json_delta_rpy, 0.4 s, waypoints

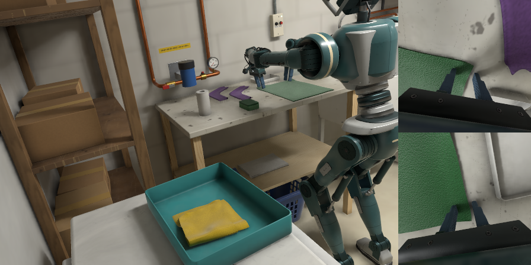R 634 -83 896, -3 22 -97, 100 -1 -4, 34. L 632 110 896, -3 -21 -98, 100 0 -3, 39. Base. Camera -944 1072 1390, 88 -29 -38, -37 -92 -14

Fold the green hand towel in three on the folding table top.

{"right": {"position": {"x": -6.4, "y": -1.2, "z": -4.6}, "rotation": {"roll": -0.4, "pitch": -1.7, "yaw": -0.1}, "grip": 0.14}, "left": {"position": {"x": -8.0, "y": -0.7, "z": -5.7}, "rotation": {"roll": 0.0, "pitch": -1.8, "yaw": -0.1}, "grip": 0.13}, "base": {"forward": -0.1, "left": 0.0, "turn_left": 0.0}}
